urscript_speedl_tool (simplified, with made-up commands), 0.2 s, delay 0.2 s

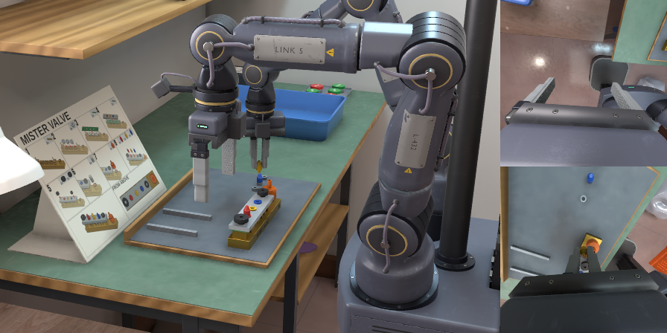R 34 704 1838, 0 100 1, 99 0 16, 13. L -45 496 1214, 0 100 0, 31 0 95, 110. Base. Camera 1630, 1 36 93, 100 -2 0

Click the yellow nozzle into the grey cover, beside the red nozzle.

right: speedl(in_tool([-0.214, -0.048, 0.033, -0.01, 0.04, 0.07]), a=5)
right: rq_move(254)
left: speedl(in_tool([0.001, -0.002, 0.001, 0.00, 0.00, 0.00]), a=5)
left: rq_move(0)
set_base([0.000, 0.000, 0.00])
